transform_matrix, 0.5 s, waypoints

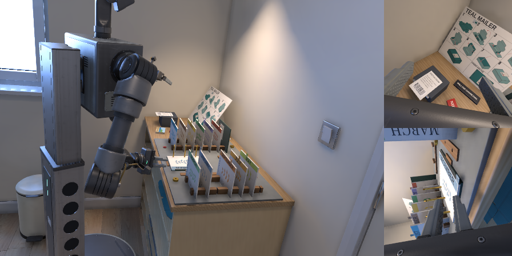R 288 -155 48, 96 -7 -26, -27 -15 -95, 18. L 584 342 320, 85 20 -49, 24 -97 2, 110. Base. Camera -417 -1123 652, 62 71 -33, 77 -62 12
right matrix: -0.026 -0.267 0.963 0.288 -0.986 -0.152 -0.069 -0.155 0.165 -0.952 -0.259 0.048; gripper: 0.018
left matrix: 0.471 0.236 0.850 0.584 0.131 -0.972 0.196 0.342 0.872 0.019 -0.489 0.320; gripper: 0.110
base: 0.000 0.000 0.000

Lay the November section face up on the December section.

right matrix: 0.223 -0.123 0.967 0.302 -0.872 -0.468 0.142 -0.135 0.435 -0.875 -0.212 0.084
left matrix: 0.472 0.236 0.850 0.584 0.132 -0.972 0.196 0.342 0.872 0.019 -0.489 0.320
